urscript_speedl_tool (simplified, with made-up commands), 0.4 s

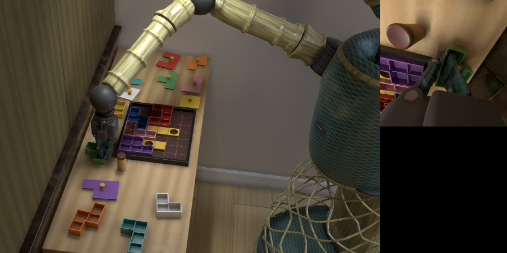R -201 1259 1306, 0 100 0, -99 0 14, 13. Camera 1291, 5 65 76, 100 -7 0

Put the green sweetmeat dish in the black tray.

speedl(in_tool([0.002, 0.001, -0.009, 0.00, 0.00, 0.00]), a=5)
rq_move(255)
